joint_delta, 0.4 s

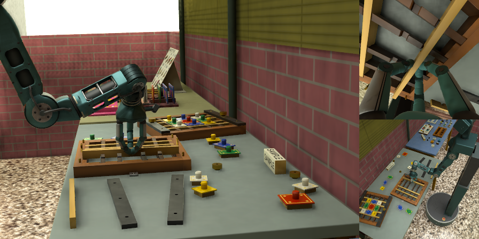R joints -7 13 100 44 -104 114, 434 126 58, -5 5 -100, -3 -100 -5, 5, tips 0 -21 151, 5 3 152, -5 3 152. Torso joints 702. Base. Camera 335 -1408 438, 16 97 -19, 99 -17 -3

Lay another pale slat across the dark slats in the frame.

R498488497492524476512t500521489i474484477m527484477 B500500500
